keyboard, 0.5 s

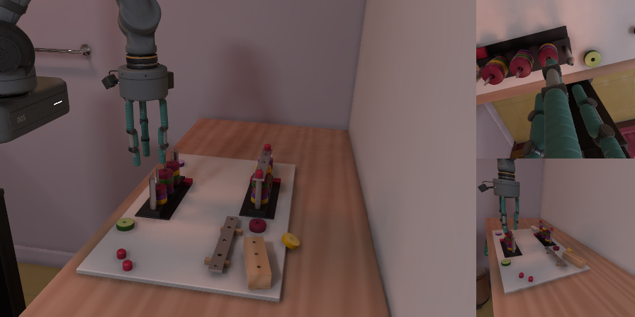R -190 356 876, 1 100 1, 34 1 -94, 48. Base. Camera 504, 1 38 93, 100 -3 0

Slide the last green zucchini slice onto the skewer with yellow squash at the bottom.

> a32 f60 s65 z3
